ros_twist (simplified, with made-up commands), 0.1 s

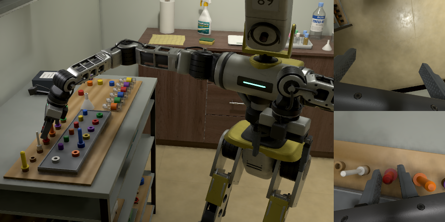R 464 -607 923, 31 -29 -91, -68 -73 0, 28. L 362 179 1061, 0 0 -100, 0 100 0, 110. Base. Camera 1214 410 1607, -74 -50 -45, -56 83 1

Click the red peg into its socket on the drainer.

right_twist: {linear: {x: 0.000, y: 0.000, z: 0.000}, angular: {x: 0.00, y: 0.00, z: 0.00}}
right_gripper: {position: 0.028}
left_twist: {linear: {x: 0.000, y: 0.000, z: 0.000}, angular: {x: 0.00, y: 0.00, z: 0.00}}
left_gripper: {position: 0.110}
cmd_vel: {linear: {x: 0.000, y: 0.000}, angular: {z: 0.00}}
